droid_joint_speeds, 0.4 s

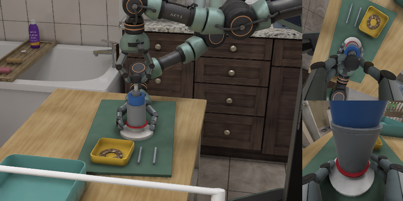R joints 38 -8 37 64 -59 -10, 660 46 34, 33 85 -41, 94 -32 10, 84, tips 0 -51 145, 12 50 146, -12 50 146. L joints 67 -19 38 -7 -106 -172, 662 48 206, 0 0 -100, 99 -12 0, 30, tips 0 23 145, 12 -23 146, -12 -25 146. Torso joints 746. Base. Camera 1071 1344 757, -30 -85 -42, -94 34 0

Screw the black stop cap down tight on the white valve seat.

[-0.01, 0.00, 0.01, 0.00, 0.00, 0.00, 0.33, 0.000, 0.000, 0.000, 0.000, 0.000, 0.000, 0.000, 0.000, 0.000, 0.00, 0.00, 0.01, 0.00, -0.02, 0.35, 0.62, 0.000, 0.021, 0.001, 0.000, -0.024, 0.001, 0.000, -0.024, 0.001, 0.000, 0.000, 0.000, 0.000]
